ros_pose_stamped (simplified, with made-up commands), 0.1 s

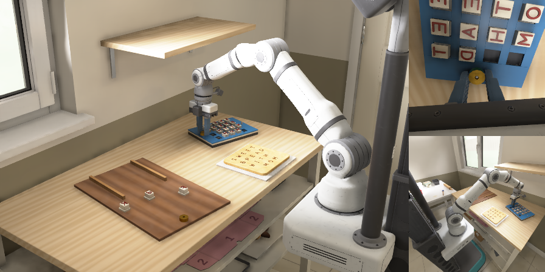R 696 -173 39, -1 2 -100, -99 13 1, 25. Base. Camera -370 1370 834, 52 -76 -40, -82 -57 0
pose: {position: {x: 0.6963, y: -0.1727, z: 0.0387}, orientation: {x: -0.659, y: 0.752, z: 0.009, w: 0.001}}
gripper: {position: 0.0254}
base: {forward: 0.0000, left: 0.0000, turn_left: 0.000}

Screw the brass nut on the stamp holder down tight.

pose: {position: {x: 0.6963, y: -0.1727, z: 0.0385}, orientation: {x: -0.622, y: 0.783, z: 0.009, w: 0.002}}
gripper: {position: 0.0000}
